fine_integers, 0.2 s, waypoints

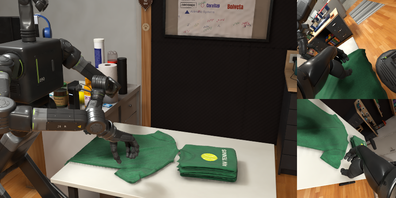R 537 -210 911, 14 3 -99, 41 91 8, 34, tips 15 22 125, 21 71 126, 4 71 126, -12 72 122, -27 74 109. L 290 -22 913, 0 -3 -100, -8 100 -3, 31, tips 15 -24 124, 21 -69 125, 4 -69 125, -12 -70 122, -28 -72 109. Base. Camera 985 -1253 1531, -30 90 -32, 95 32 0
53654,-21003,91117,6349,29403,856,3428,1497,2195,12457,2100,7108,12554,371,7137,12573,-1233,7183,12155,-2748,7411,10933,29023,-2247,91299,1296,-31377,502,3059,1487,-2382,12439,2095,-6944,12526,409,-6937,12507,-1249,-6991,12181,-2781,-7226,10933,0,0,0

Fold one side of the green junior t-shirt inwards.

55783,-21352,90246,6402,29201,820,3453,1482,2177,12454,2102,7102,12557,365,7218,12579,-1236,7199,12159,-2703,7489,10932,27807,-5050,90720,892,-31378,369,3126,1513,-2410,12463,2099,-7009,12529,406,-6973,12512,-1253,-7027,12185,-2773,-7274,10932,-38,-23,-2
